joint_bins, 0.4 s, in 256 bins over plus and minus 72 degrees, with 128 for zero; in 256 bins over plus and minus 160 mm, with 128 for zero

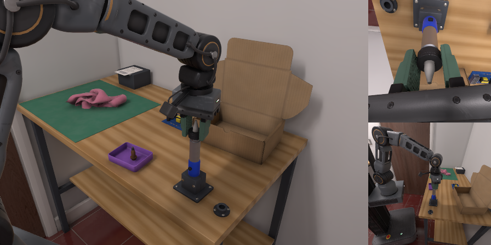R joints 28 17 98 0 65 -25, 456 -210 178, 0 0 -100, 6 100 0, 32. Torso joints 424. Camera -78 -387 510, 82 31 -48, 36 -93 1

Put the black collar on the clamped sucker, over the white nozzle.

128 128 128 128 128 219 0 128
